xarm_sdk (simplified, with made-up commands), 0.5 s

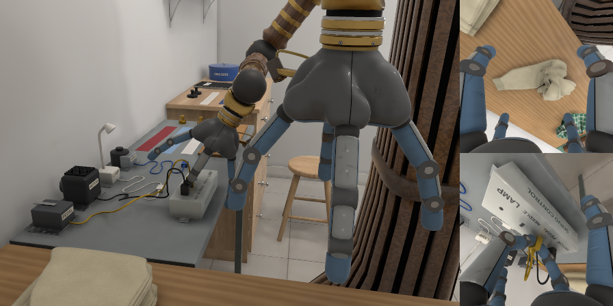R 469 136 71, 50 11 -86, -5 99 10, 7, tips 0 -14 178, 116 0 177, 0 12 176, -116 0 177. L 166 600 272, 0 0 -100, 0 -100 0, 195, tips 0 110 179, 110 0 179, 0 -110 179, -110 0 179. Camera 213 1013 484, 16 -92 -35, -98 -18 2
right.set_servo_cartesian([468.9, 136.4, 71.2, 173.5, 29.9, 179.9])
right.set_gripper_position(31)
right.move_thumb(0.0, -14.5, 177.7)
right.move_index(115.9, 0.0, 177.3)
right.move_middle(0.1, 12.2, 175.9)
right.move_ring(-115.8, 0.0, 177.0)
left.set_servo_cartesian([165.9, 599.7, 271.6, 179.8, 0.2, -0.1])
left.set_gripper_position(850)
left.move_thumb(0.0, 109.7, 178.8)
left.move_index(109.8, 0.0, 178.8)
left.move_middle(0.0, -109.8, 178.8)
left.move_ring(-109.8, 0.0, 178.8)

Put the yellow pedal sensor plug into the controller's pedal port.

right.set_servo_cartesian([469.2, 136.1, 71.5, 173.5, 30.0, 180.0])
right.set_gripper_position(40)
right.move_thumb(0.0, -15.4, 177.6)
right.move_index(115.8, 0.0, 177.4)
right.move_middle(0.0, 13.8, 176.0)
right.move_ring(-115.6, 0.0, 176.4)
left.set_servo_cartesian([165.9, 599.7, 271.0, 179.8, 0.2, -0.1])
